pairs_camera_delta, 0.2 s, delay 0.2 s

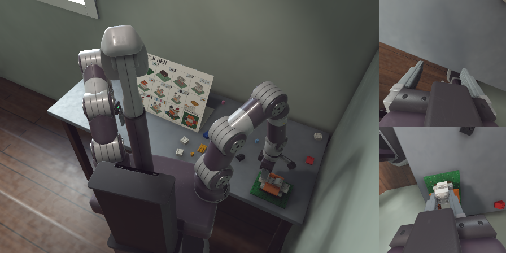R 322 194 1355, 0 66 75, 48 -66 58, 30. L -374 -29 1557, 0 66 75, 97 18 -16, 94. Base. Camera 1252, 0 -66 -75

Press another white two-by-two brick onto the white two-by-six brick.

R: position x=+0 y=+10 z=+12 rotation rx=-0.1 ry=-0.4 rz=-0.4 grip=-30 | L: position x=+0 y=+0 z=+0 rotation rx=+0.1 ry=+0.0 rz=+0.0 | base forward=+0 left=+0 turn_left=+0.0
